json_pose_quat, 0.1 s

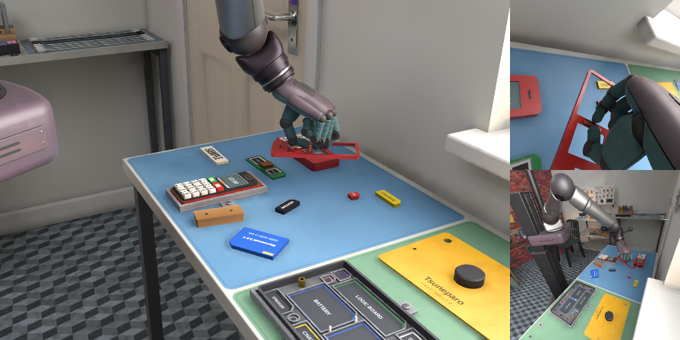R 556 -215 67, 1 0 -100, 38 -92 0, 0, tips 17 35 106, 19 55 108, 7 45 63, -10 43 56, -22 42 51. Base. Camera -260 -647 450, 76 51 -41, 56 -83 0
{"arm": {"position": [0.556, -0.215, 0.067], "rotation": [0.000, -0.981, -0.195, -0.005], "gripper": 0.000, "thumb": [0.017, 0.035, 0.106], "index": [0.019, 0.055, 0.108], "middle": [0.007, 0.045, 0.063], "ring": [-0.010, 0.043, 0.056], "little": [-0.022, 0.042, 0.051]}, "base": [0.000, 0.000, 0.000]}

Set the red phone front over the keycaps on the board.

{"arm": {"position": [0.539, -0.196, 0.066], "rotation": [0.001, -1.000, 0.009, 0.002], "thumb": [0.019, 0.042, 0.102], "index": [0.020, 0.049, 0.105], "middle": [0.007, 0.044, 0.063], "ring": [-0.010, 0.044, 0.056]}}
